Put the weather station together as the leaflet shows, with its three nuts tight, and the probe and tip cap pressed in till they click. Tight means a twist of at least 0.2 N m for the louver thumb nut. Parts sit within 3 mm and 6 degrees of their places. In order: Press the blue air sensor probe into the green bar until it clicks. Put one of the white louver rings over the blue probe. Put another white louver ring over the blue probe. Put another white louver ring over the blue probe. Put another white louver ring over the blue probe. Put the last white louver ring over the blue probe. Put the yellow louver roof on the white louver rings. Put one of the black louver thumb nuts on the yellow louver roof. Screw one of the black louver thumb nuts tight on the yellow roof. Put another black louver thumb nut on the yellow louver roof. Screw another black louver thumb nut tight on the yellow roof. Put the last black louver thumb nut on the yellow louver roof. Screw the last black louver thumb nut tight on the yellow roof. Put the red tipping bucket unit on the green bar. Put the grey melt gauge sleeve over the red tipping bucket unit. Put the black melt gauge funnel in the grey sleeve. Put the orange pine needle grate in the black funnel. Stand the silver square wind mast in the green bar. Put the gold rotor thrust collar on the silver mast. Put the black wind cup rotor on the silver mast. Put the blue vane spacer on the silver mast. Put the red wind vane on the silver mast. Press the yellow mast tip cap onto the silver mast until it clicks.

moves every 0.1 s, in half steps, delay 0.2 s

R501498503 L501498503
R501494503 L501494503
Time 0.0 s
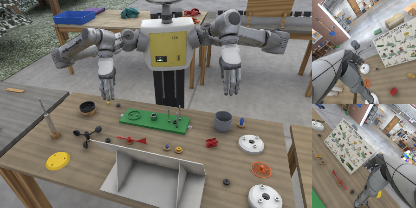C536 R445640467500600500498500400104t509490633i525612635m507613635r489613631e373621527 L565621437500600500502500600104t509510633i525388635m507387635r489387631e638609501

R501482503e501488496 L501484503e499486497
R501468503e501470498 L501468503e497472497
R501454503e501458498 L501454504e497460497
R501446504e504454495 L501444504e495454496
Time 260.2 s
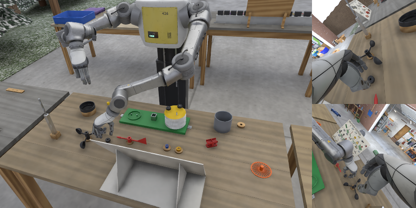C536 R412634486500600500519500402033t515526634i525575635m507575635r489544571e364611583 L426700458501600500598499519035t514475634i526424635m507423636r489456571e531627492

hold
L506510502
L510526503
L510536503
L505538504
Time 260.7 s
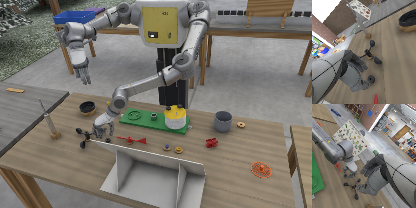C536 R412633486500600500519500402033t515526634i525575635m507575635r489544571e364611583 L426701458501600500598499519035t514475634i526424635m507423636r489456571e531627492

L503530503
L503518503499500502500
L503508503
hold
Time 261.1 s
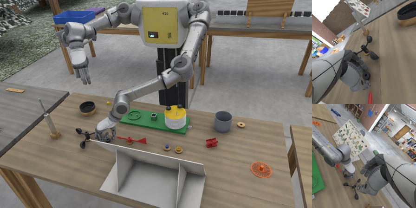C536 R412634486500600500519500402033t515526634i525575635m507575635r489544571e364611583 L427708458501600500598499519035t514475634i526424635m507423636r489456571e529631495

hold
Lt500498500i500501500m500502500
Lt501495500i500505500m500505500
Lt501494500m500505500
Lt501495500i500505500m500506500
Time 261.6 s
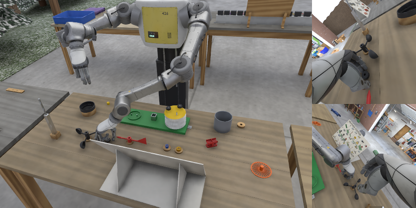C536 R412633486500600500519500402033t515526634i525575635m507575635r489544571e364611583 L427710458500600500598500519035t514475634i526424635m507424636r489456571e529632495

Lt501496500i500505500m500506500
Lt501496500i500505500m500506500
Lt501496500i500506500m500506500
Lt500498499i499501499m500501499
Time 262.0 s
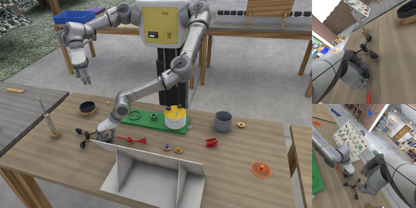C536 R412633486500600500519500402033t515526634i525575635m507575635r489544571e364611583 L427710458500600500598500519021t515468634i526430636m507431636r489456571e529632495

Lt501493498i499502499m500502498r500500498
Lt501490497i499503499m500503498r500500497
Lt501491498i499504499r500500497
Lt501491498i499505499m500504499r500500497
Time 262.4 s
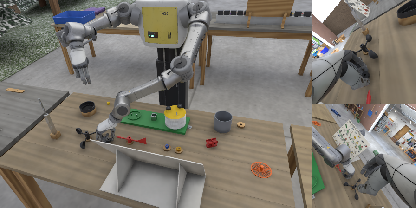C536 R412634486500600500519500402033t515526634i525575635m507575635r489544571e364611583 L427710458500600500598500519019t515468634i526432635m507433635r489456571e529632495

Lt500492498r500500497
Lt500492498r500500497
hold
Lt500492498r500499497
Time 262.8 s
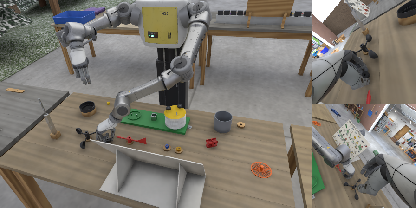C536 R412633486500600500519500402033t515526634i525575635m507575635r489544571e364611583 L427710458500600500598500519018t516467634i526432636m507433636r489456567e529632495

L503486503
L506470502
L522452505t500492498r500499498e530472474
L544442508t500492498r500499498e558468464
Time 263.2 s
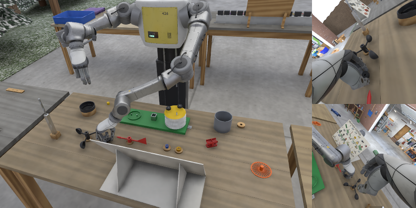C536 R412634486500600500519500402033t515526634i525575635m507575635r489544571e364611583 L427708458500600500598500519018t516467634i526432636m507433636r489455563e530632495

L567440513t500492498e583476464
L587446516t500492498r500499499
L599454518t500492498
L601460518t500492498
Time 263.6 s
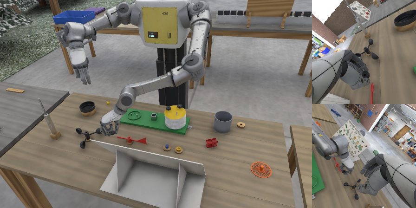C536 R412634486501600500519500402033t515526634i525575635m507575635r489544571e364612583 L437697460500600499598501519018t516467634i526432636m507433636r489454561e542627488

L603464521t500492498
L603464521t500492498
L603466519504502501500t500492498
L603464519t500492498
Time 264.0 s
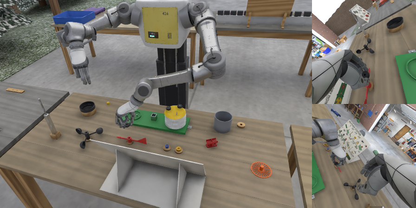C536 R412633486501600500519500402033t515526634i525575635m507575635r489544571e364612583 L458689463499600499598501519018t516467634i526432636m507433636r489454561e566624484

L603466519t500492498
L603466519t500492498e592458513
L603466519t500492498e589450516
L603464519t500492498
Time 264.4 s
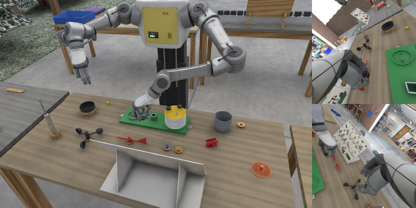C536 R413633486500600500519500402033t515526634i525575635m507575635r489544571e364612583 L479682467498600499598502518018t516467634i526432636m507433636r489454561e588619486

L603466519t500492498
L603468519t500492498
L599476519t500492498
L595482518t500492498
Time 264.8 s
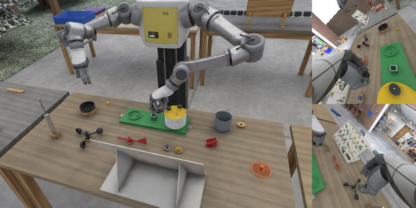C536 R413633486500600500519500402033t515526634i525575635m507575635r489544571e364612583 L500674471498600500598502518018t516467634i526432636m507433636r489454561e608609492

L577500515t499492498
L557518512502500501500t499492498
L532526506t499492498
L511524504t499492498
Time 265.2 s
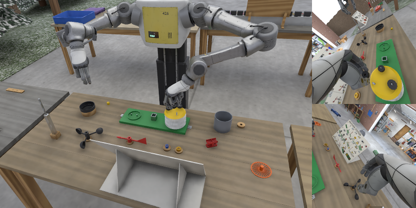C536 R413633486500600500519500402033t515526634i525575635m507575635r489544571e364612583 L518673474498600500598502518018t516467634i526432636m507433636r489454561e624601501

L501516503t499492498m499504498
L501506503t499492498
L501498503t499492498
Lt499492498
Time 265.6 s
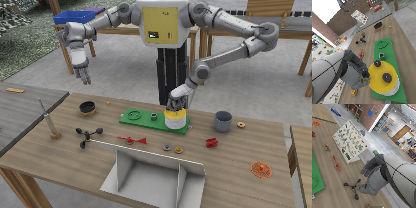C536 R413634486500600501519500402033t515526634i525575635m507575635r489544571e364612583 L520677474498600501598502518018t516467634i526432636m507433635r489454561e627602503

Lt499492498
Lt499492498
Lt499492498
L497498501t499492498
Lt499492498
Lt499492498
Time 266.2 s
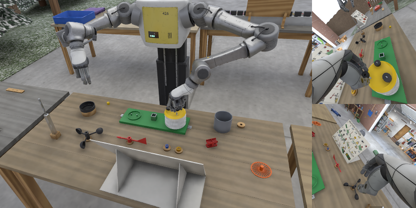C536 R413633486500600500519500402033t515526634i525575635m507575635r489544571e364612583 L520677474498600501598502518018t516467634i526432636m506433635r489454561e627602503

Lt499492498
Lt498492498m500503499
L499502504502500501500t498492498
L499506502503500503500t498492498
L499508502505500504500t498492498
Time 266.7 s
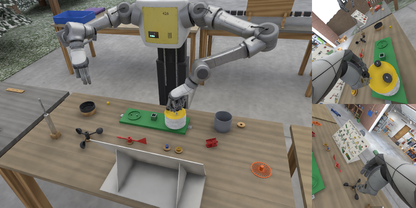C536 R413633486500600500519500402033t515526634i525575635m507575635r489544571e364612583 L520677474498600501598502518018t516467634i526432636m506433635r489454561e627602503

L501510503t498492498
L499512502502500501500t498492498
L499512502t498492498i500505498
L499510502t498492498
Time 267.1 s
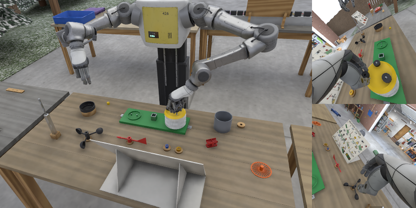C536 R413633486500600500519500402033t515526634i525575635m507575635r489544571e364612583 L520679474496600504598503518018t516467634i526432636m506433635r489454561e626603503

L501510503t498492498
L501514503t498492498
L499514502t498492498i499504499
L499508502t498492498
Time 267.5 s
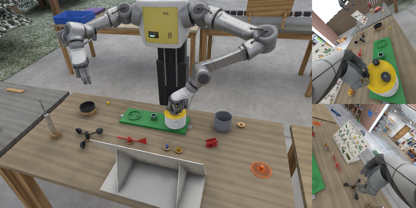C536 R413633486500600500519500402033t515526634i525575635m507575635r489544571e364612583 L520682474496600504598503518018t516467634i526433635m506434635r489454561e626604502

Lt498492498
Lt498492498
Lt498492498
Lt498492498
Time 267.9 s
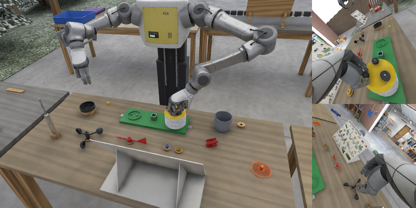C536 R413633486500600500519500402033t515526634i525575635m507575635r489544571e364612583 L520683474496600504598503518018t516467634i526433635m506434635r489454561e626606502

L501500504498500499500t498489497i499505499m500504499
L501498504494500494500t498489497
L498496506492512491500t498489497
L498498506496544494500t497491497e469450467
L501498503498570499500t497491497
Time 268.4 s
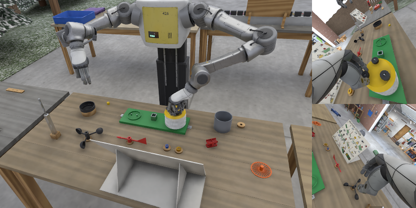C536 R413633486500600500519500402033t515526634i525575635m507575635r489544571e364612583 L520683474499600501598501517017t516467634i526433635m506433636r489454561e626606502

L502498501500584500500t497492498i499504499e441452454
L501496503501592498500t497492498
L499496504503600499500t497491498i499505498
L499496504502606501500t497491497e416524456
